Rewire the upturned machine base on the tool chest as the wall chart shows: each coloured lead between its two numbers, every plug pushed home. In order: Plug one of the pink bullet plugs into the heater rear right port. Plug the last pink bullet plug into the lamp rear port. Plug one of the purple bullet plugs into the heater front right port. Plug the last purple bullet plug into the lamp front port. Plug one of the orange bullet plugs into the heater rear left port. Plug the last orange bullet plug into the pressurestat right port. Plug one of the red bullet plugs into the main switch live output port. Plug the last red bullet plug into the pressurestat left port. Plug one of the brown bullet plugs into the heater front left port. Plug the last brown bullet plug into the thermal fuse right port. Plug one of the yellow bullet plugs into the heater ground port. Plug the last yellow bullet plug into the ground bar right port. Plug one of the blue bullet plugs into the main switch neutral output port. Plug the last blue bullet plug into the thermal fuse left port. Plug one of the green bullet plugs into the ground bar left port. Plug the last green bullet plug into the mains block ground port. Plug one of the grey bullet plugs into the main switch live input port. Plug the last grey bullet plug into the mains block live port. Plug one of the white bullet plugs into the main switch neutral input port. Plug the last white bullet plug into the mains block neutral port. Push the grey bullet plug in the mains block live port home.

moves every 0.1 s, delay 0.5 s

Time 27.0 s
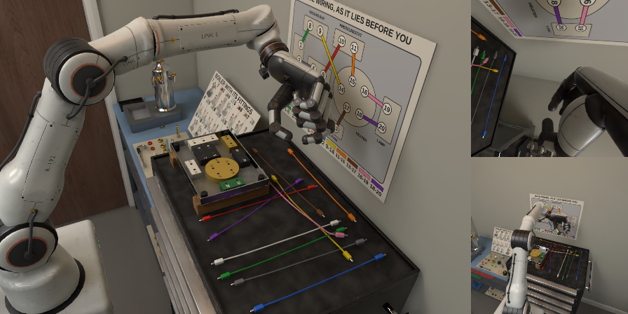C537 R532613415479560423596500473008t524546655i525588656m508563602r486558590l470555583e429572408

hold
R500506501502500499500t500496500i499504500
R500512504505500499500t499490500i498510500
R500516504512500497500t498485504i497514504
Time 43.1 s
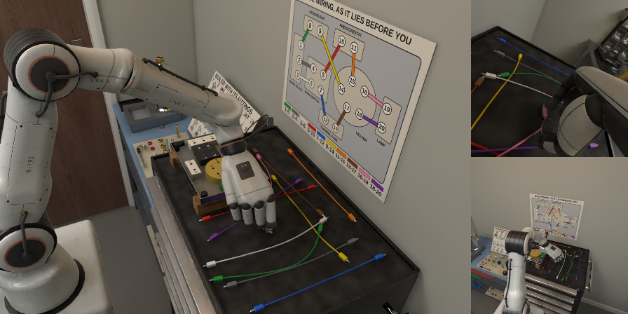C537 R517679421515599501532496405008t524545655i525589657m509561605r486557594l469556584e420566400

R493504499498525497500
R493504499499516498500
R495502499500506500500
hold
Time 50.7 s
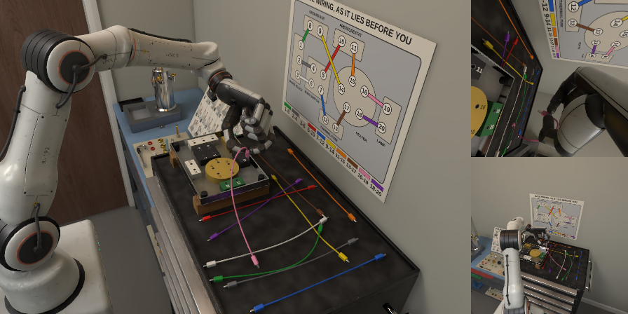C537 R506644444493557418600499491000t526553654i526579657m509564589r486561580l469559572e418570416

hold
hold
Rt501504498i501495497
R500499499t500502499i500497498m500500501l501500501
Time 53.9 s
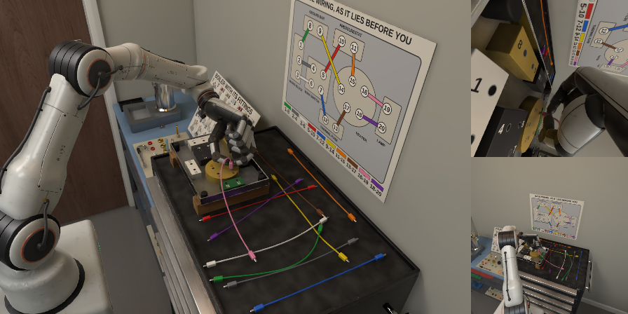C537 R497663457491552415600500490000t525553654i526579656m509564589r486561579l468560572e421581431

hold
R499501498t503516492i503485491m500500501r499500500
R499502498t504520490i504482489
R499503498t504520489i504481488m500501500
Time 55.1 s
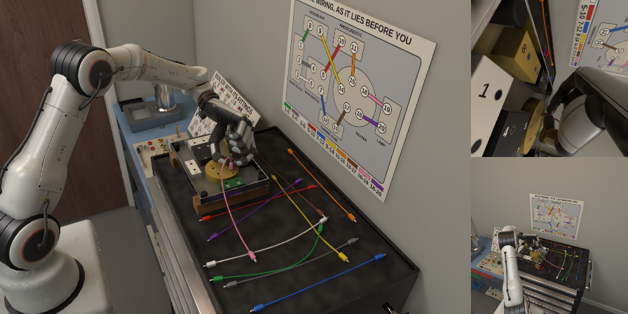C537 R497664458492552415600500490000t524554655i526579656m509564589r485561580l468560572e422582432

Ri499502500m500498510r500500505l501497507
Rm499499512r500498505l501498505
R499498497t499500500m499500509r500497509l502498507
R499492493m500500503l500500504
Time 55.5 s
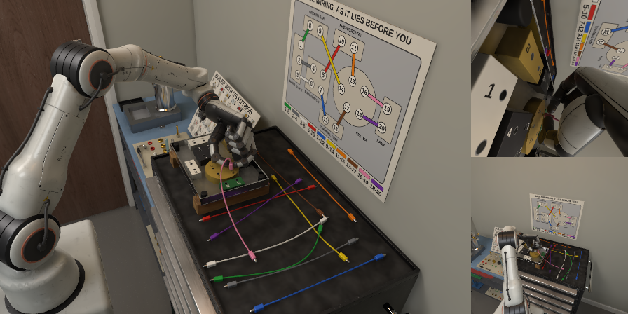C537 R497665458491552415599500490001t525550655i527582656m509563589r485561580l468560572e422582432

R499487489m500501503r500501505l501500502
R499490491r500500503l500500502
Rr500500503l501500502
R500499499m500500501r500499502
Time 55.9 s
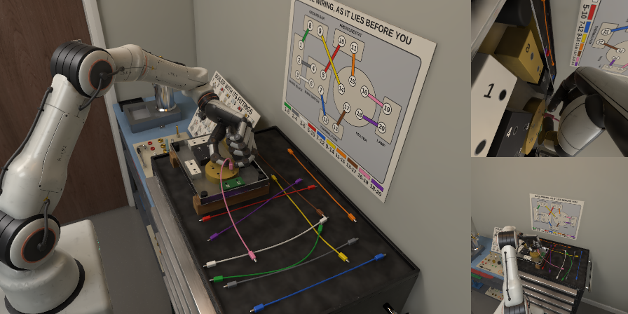C537 R497665458491552415599500490002t525549655i526584656m509561601r485559585l469557578e422582432

Rt500503500i500498500m500500501r500499501l501499502
Rt500505500i500495500
hold
Rt500504500i500495500
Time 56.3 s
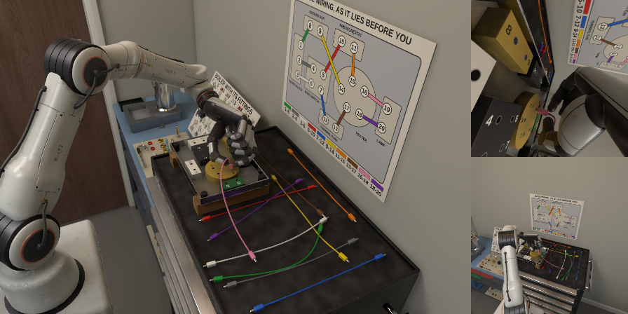C537 R496662454491552415600500490003t524549655i526584656m509562604r486558592l469557582e421579429

Rt500498500i500495500
Rt500499500i500499500
Rt501506497i501494496m500500498r500501498l501500499
Rt501513495i502489494m500500495r500500496l501500496
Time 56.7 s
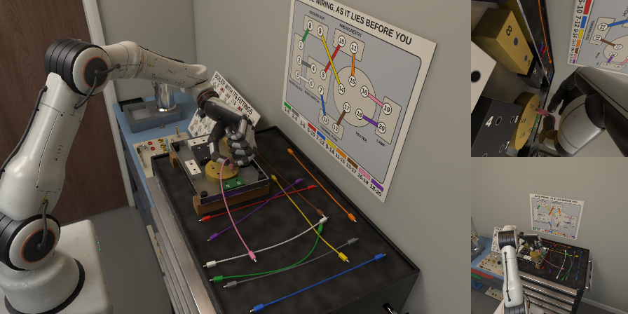C537 R496662455491552415599500490000t524552655i526582657m509562605r486557594l470556584e421579429

R499500498t502515493i503486492r500500496
R499502499t502514493m500500495r500500496l501501496
R499505499t502516492i503485492m500500496r500500496l501501496
R499507498t503517491i503483490m500500496r500501496
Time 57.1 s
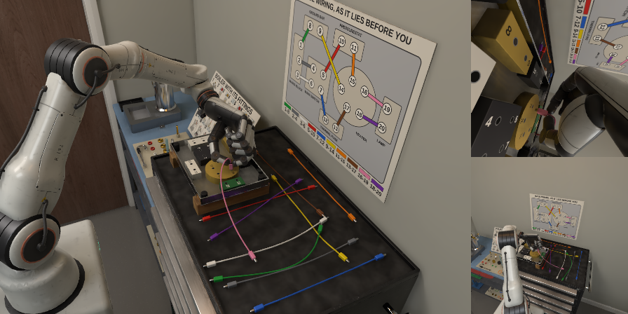C537 R497662455491552415600500490000t524552655i526579657m509562605r486557594l470556584e421579429

R499508497t503518490i503482489m500500496r500501496l500501497
R499508498m500500496r500501496l500501497
R499508500m500500496r500501496l500501497
R498508499t504517491m500500496r500501496l500501497
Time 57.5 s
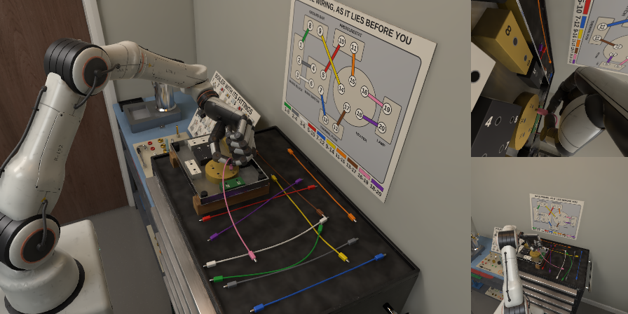C537 R497662455492552415600500490000t524556653i527577656m509562599r486557589l470556580e421579429

R497508498m500501497
Rm500501497r499502498l500501498
R498507498
R498505498
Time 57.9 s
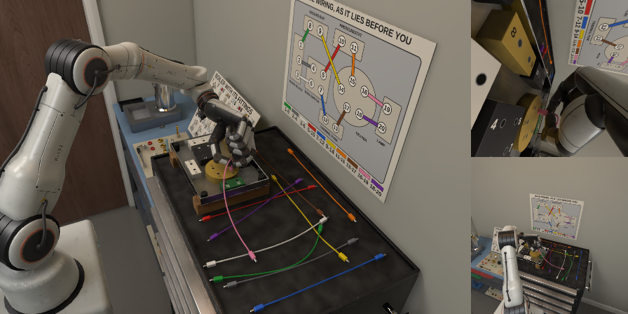C537 R497663455492552415600500490000t523557653i527577655m509562594r486558584l470558576e421580430

R498503499m500501500r500502499
hold
hold
Rt505516492
Rt504510495i502488493m500499503r500499502l501499502
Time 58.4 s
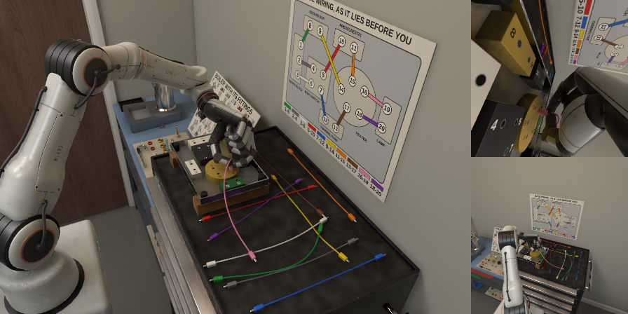C537 R497663455492553416600499490000t522558652i527577655m509563589r486560580l469559572e421579430

Rt503499499i500499498m500499508r500499506l501497508
Rt502491502i498507501m500498515r500495510l501498507
Rt502490502i497508501r500497511l501498509
Rt502492502i498508501m500500508
Rt500496501i498503500r500500503l501499504
Rt499500500i499500500r500500502l500500502
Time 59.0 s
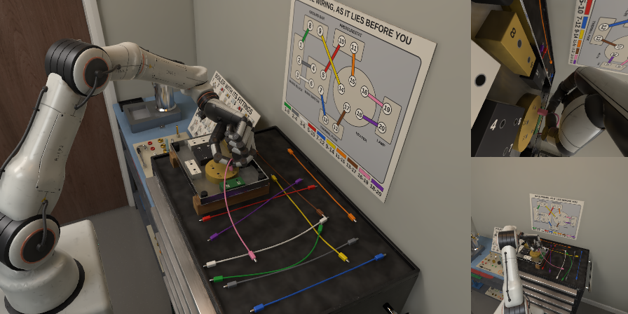C537 R497663455492552415600500490000t523558652i528577656m509564590r486561580l469559572e421580430

R500498498t500498500i500501500
R500494499t500498500i500502500
R500489501501500500500t500498500
R500483503506500499500
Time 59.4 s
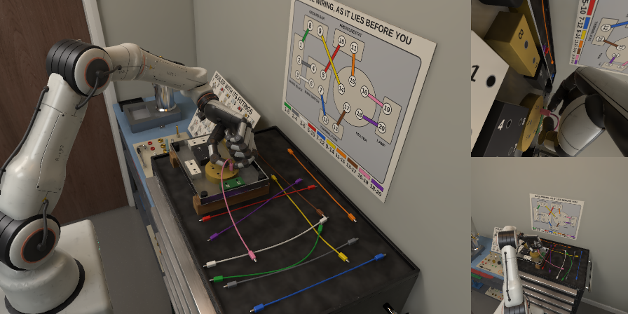C537 R496664455491552415600500490002t525549654i526584656m509562604r486557591l470556582e421580430

R500479500510500499500
R503483482508500499500
R507491461
R510494446
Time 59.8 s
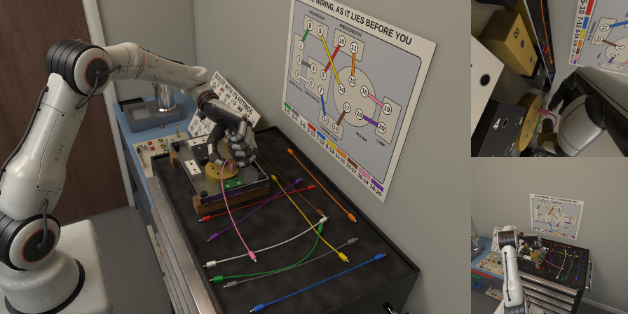C537 R496663455491552415599500490008t525546655i525587656m509562606r486557594l470556585e421580430

R510493441501502500500
R509493445506511499500
R508493453511522497500
R507494463514531494500
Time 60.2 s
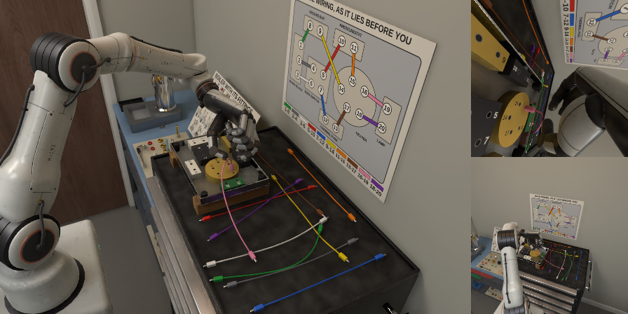C537 R498656451492560420600500490008t524545654i525588656m509562606r486557594l470556585e418574423

R505496470515535492500
R504497474514536489500
R503497475513537487500
R502498478511537486500
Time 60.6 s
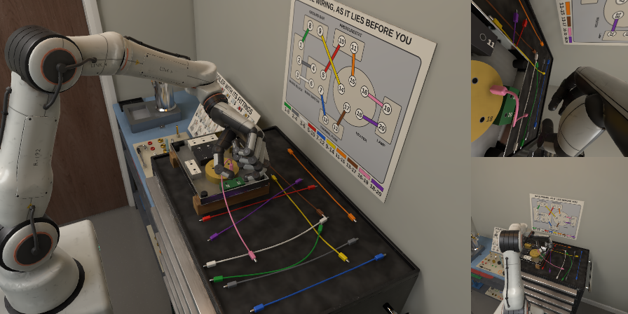C537 R502654428484565426598500478008t524545654i525588656m509562606r486557594l470556585e416567409

R502500479509536485500
R501502480507536483500
R501504481505536483500
R501508482502537482500
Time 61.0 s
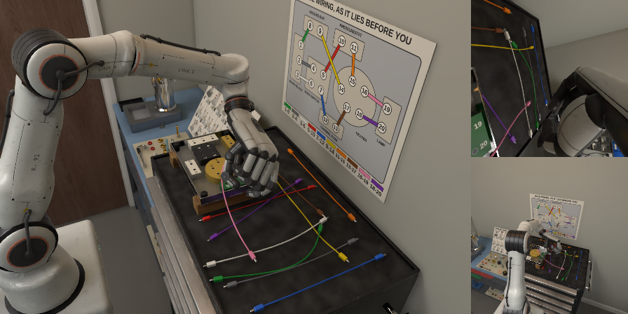C537 R503653417463583458574499432008t524545654i525588656m509562606r486557594l470556585e420566403

R500512485499536482500
R500515488496536482500
R500516490494535483500
R500519493492535484500
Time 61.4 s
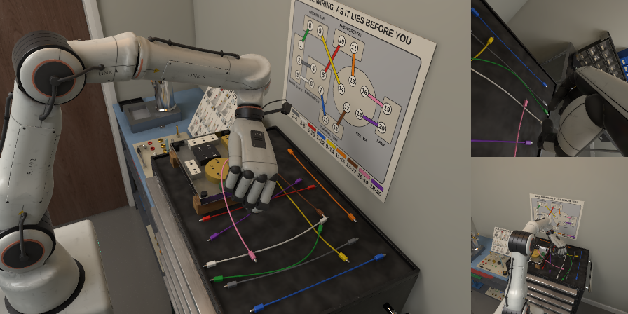C537 R504655410472595491526498403008t524545654i525588656m509562606r486557594l470556585e422566398

R500522496490536485500
R500525499488535487500
R500526500488531489500
R500528500491523492500
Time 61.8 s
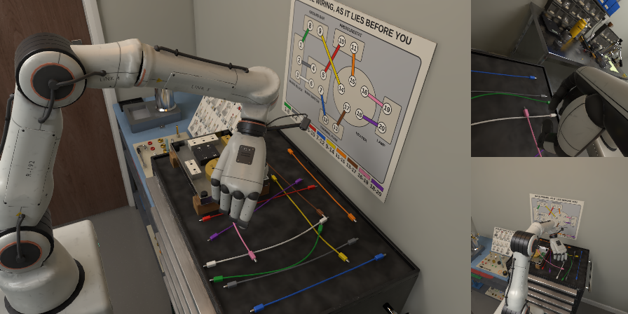C537 R506661404497600498470497405008t524545654i525588656m509562606r486557594l470556585e424566396

R499527499495514496500
R499516499
R499505499500501500500
R499498499501500500500
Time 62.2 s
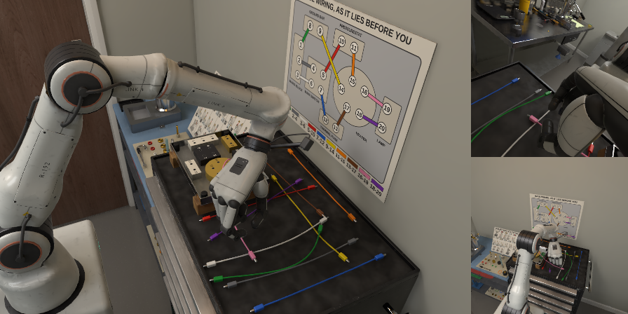C537 R508671402514597478425496435008t524545654i525588656m509562606r486557594l470556585e433571399

hold
hold
hold
R507504484t500502500i500499500
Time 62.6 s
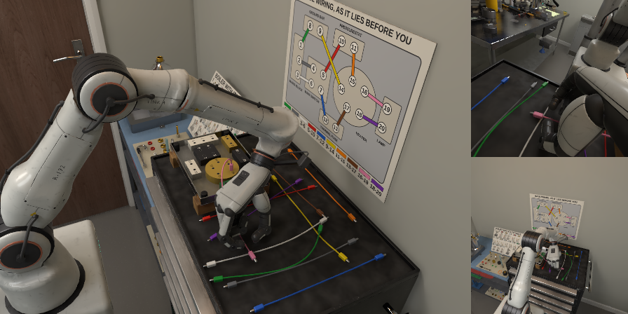C537 R508680402514594468413496450008t524545654i525588656m509562606r486557594l470556585e441577403

R514509469t501507498i501495498m500500497r500501497l501500498
R512513473t500502500i500499500m499500500r500501500l501500500
R505512487t501506498i501495498m500500497r500500498l500500498
R498508500500499499500t499498501i499500501m500500502r500500501l500500501
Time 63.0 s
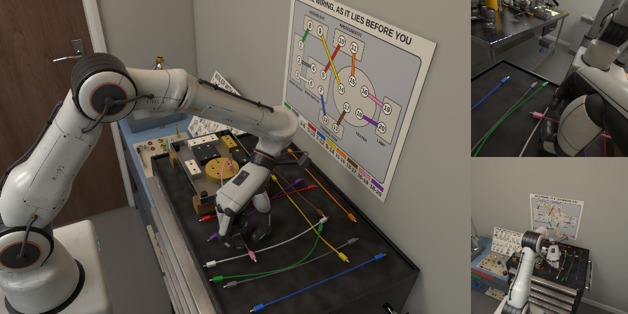C537 R508680401514594468413496450008t524545654i525588656m509562606r486557594l470556585e441577403

R494503507t500502499i500497499m500500499r500500499l500500499
R493500509t499496502i499502502m500500502r500500502l500500501
R493501509i500501501
R494500509t499496502
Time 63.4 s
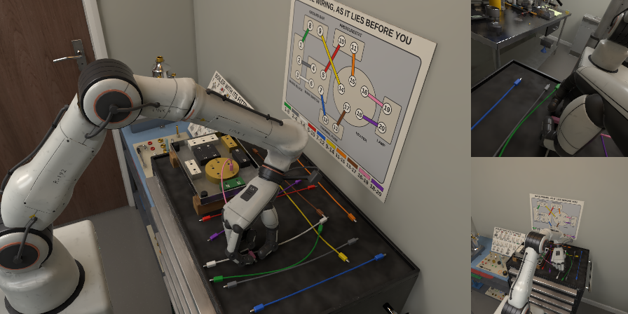C537 R512684393513594469413496450002t525550654i526585655m509562604r486557592l470556584e444579400

R494500509
R496501505t498497502
hold
hold
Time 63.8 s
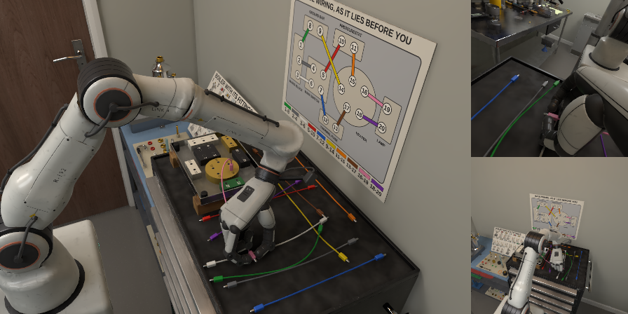C537 R511686395515594469414497450002t525550653i525585656m509562604r486557593l470556584e444579401

hold
Rt497497502
hold
R499502499
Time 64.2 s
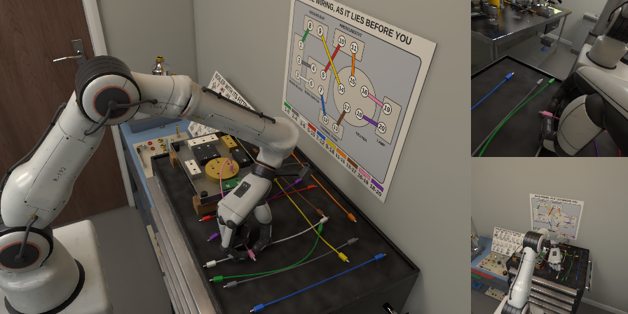C537 R509686398515594469414497450004t525548654i525585657m509562605r486557594l470556584e443578402

R499503499t498503501i500495500
Rt499504500
R499503499t499504500i500495500
Rt499504500i501494500
hold
Rt499500500i500498499r500500499
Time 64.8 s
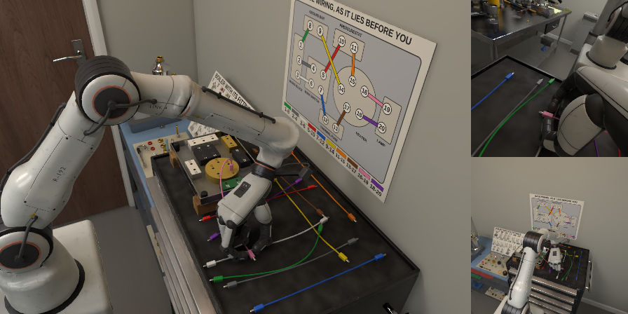C537 R509686398515594469414497450004t525548655i525585657m509562605r486557594l470556584e443578402

Rt499504498i500496497m500500498r500500497l501500498
Rt500506497i501494496m500499495r500500496l501501496
R499501498r500500496
R499497498m500500495r500500496l501501496
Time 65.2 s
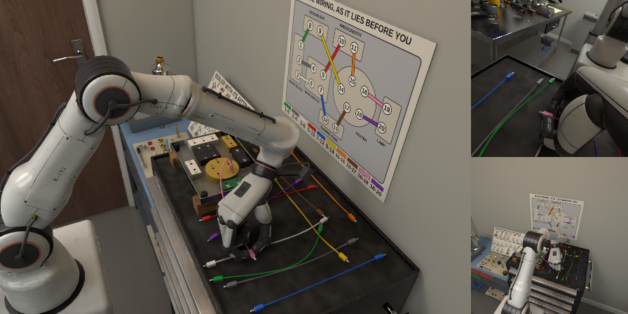C537 R509686398515594469414497450000t525551654i526580657m509562605r486557594l470556584e443578402

R499493498m500500495r500500496l501501497
R499489499t500504499i501496498r500500496l501501497
R499487499t500502500i501497499m500500496r500501496l500501497
R499485499m500501497l500501497
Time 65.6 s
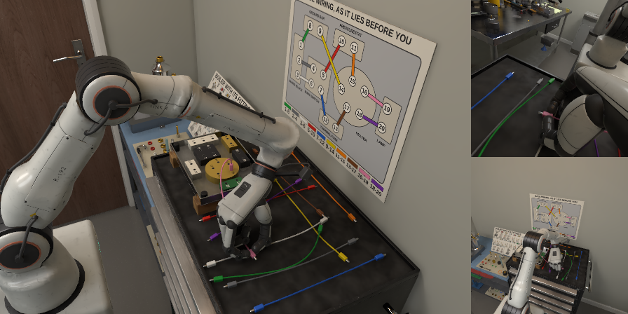C537 R509686398515594469414497450000t526552654i526579656m509562603r486557591l470556582e443578402

R500486499i500497499r499502498
R500492500l500499500
R499498500l500499501
Rm500500501
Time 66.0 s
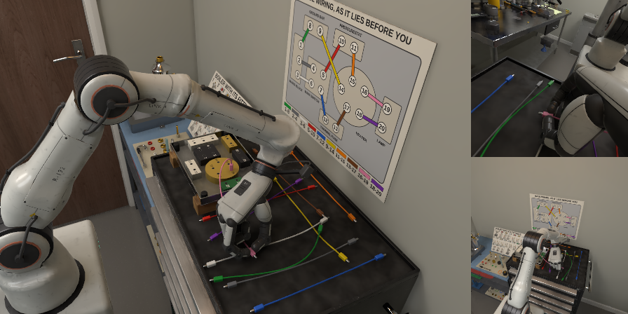C537 R509684398514594469414497450000t525552654i526578656m509562597r486557587l470557578e442578402

Rr500500501
R499494501501500499500
R498481507505501497500m500500501l501500501
R496468515511503496500
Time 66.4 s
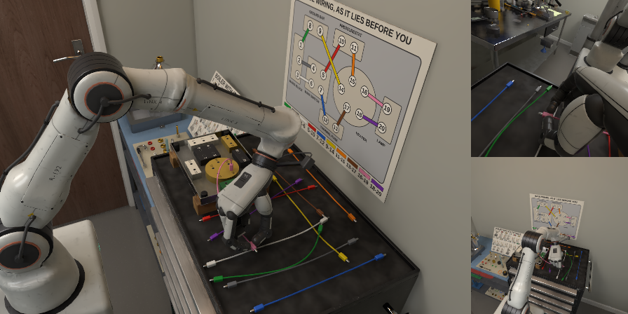C537 R509678398515594469414497449000t525551655i526579657m509562594r486559584l470558575e440576401

R495460522520507497500
R494462527527510500500
R494466533532511502500
R493473538534510505500t500504498i501496498m500500499r500501499l500500499
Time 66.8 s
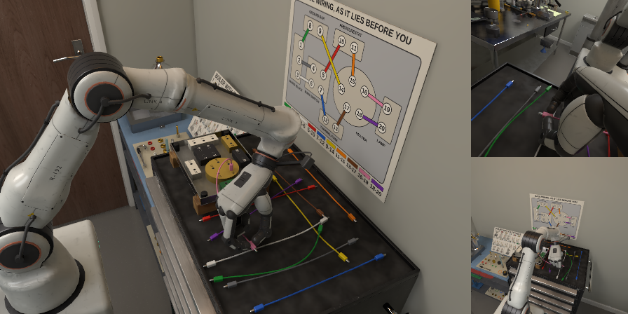C537 R509677398515594469414497450000t525551655i526579657m510562594r486559584l469557576e440576401

R493479541535508508500m500501498r500501498l500501498
R493484544536507509500t500505498i501495498m500501497r500501497
R493490546534506510500m500501497r499501497l500501498
R493496544531505511500m500501497r499501497l500501498
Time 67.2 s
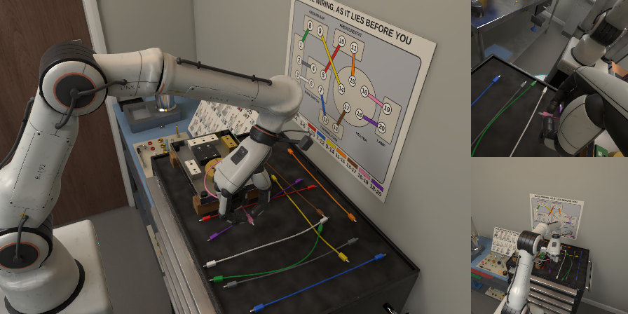C537 R507662409517598495409513460000t525551655i526579657m510562595r486559585l470557577e431569395

R493506541526504512500l500501498
R495515530518502511500
R496523517510501509500
R498522505504501506500
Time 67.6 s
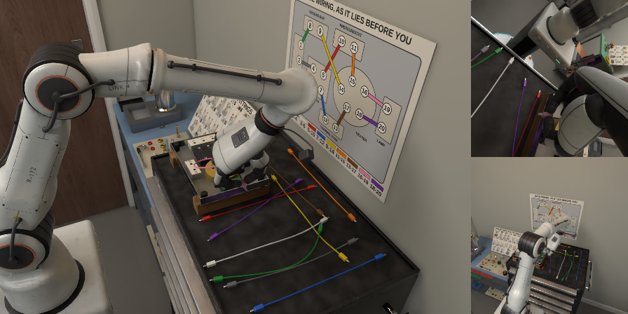C537 R504653427510593536404518479000t524552654i526578657m510563594r486560583l469558575e430568389

R499513500502501503500
R499503499
Rt501504499m500500499r500501499
R499499500500500500500t501503499i500497498m500500501r500501500l501499501
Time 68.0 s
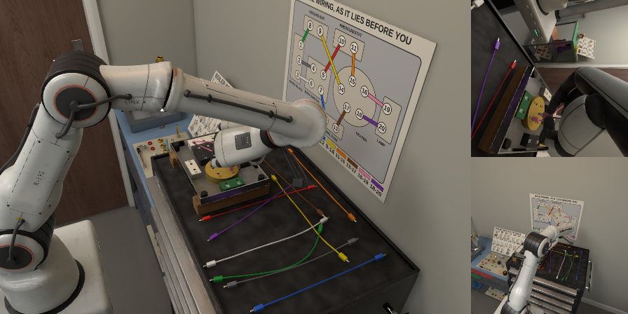C537 R501652447499573568401507491000t524552654i526578657m510564590r485560580l469559573e438572390

Rt501502499m499499503r500499502l501499502
R499500499i500498499m499499505r500498504l501498503
R499500499l501499503
Rm500499503r500499503l501499503
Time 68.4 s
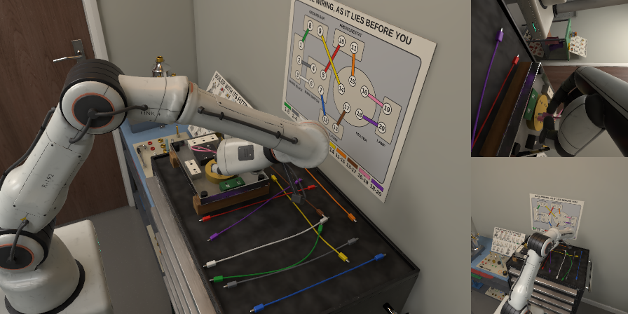C537 R500659450495568573400500492000t524552654i526578657m510564590r485560580l469559573e442575390

hold
hold
R499505500t501504499i501496498m500500501
R499510500t501505498i501495497m500501499r500501498l501501498
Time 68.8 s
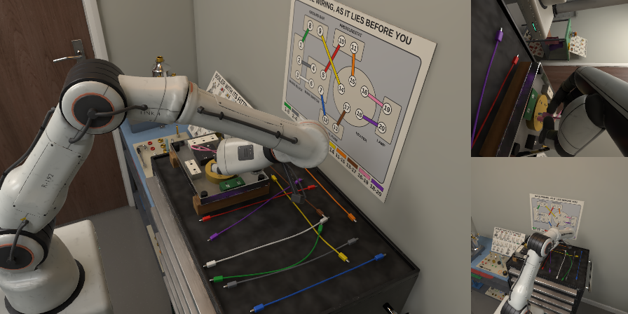C537 R500659451494568573400500492000t524551654i526578657m509563593r486559582l469558575e442575390

R500510500m500501497r500501497l501501497
R500506499m500501496r500501496
R499503499i501495498m500501496r500501497l500501497
R499501499m500501497r500501497
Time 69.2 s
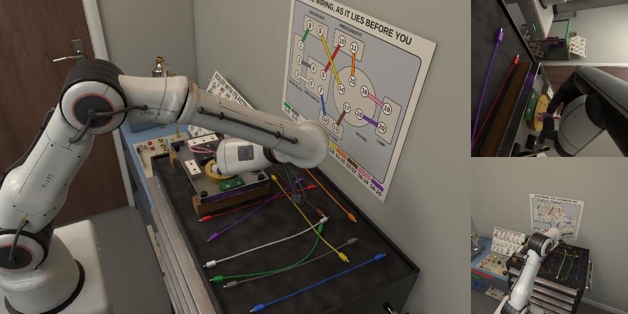C537 R500660451495568573400500492000t524551654i526579657m509562595r486559585l469557577e442575390

R500500497
R500500495
R500501495t501505498i501494497r499501499
R500501496t501506498i501493497
